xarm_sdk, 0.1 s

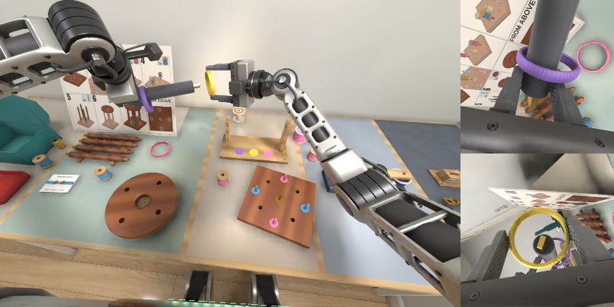R 591 78 210, 39 90 -20, -25 -10 -96, 71. L 510 275 213, 56 22 -80, -74 -30 -60, 33. Base. Head 3 50. Camera 117 4 456, 64 3 -76, 5 -100 0
right.set_servo_cartesian([591.4, 78.0, 210.2, -101.5, 10.8, -25.7])
right.set_gripper_position(549)
left.set_servo_cartesian([509.9, 274.7, 213.1, -143.0, -0.1, -68.0])
left.set_gripper_position(254)
base.move(0.0, 0.0, 0.0)
head.move(2.8, 49.9)

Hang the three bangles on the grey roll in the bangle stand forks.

right.set_servo_cartesian([590.6, 77.4, 209.5, -101.5, 11.1, -26.1])
right.set_gripper_position(520)
left.set_servo_cartesian([509.8, 274.5, 213.6, -142.9, -0.3, -68.0])
left.set_gripper_position(0)
